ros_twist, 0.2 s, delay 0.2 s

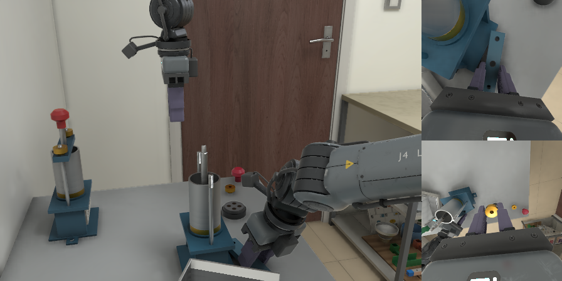R 491 -200 253, 0 0 -100, -5 -100 0, 27. L 381 10 22, 23 -38 -89, -94 -32 -11, 30. Camera 588 614 496, -19 -92 -35, -98 21 -1

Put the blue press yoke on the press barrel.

right_twist: {linear: {x: 0.000, y: 0.000, z: 0.000}, angular: {x: 0.00, y: 0.00, z: 0.00}}
right_gripper: {position: 0.018}
left_twist: {linear: {x: -0.005, y: 0.000, z: 0.029}, angular: {x: 0.00, y: 0.00, z: 0.00}}
left_gripper: {position: 0.001}
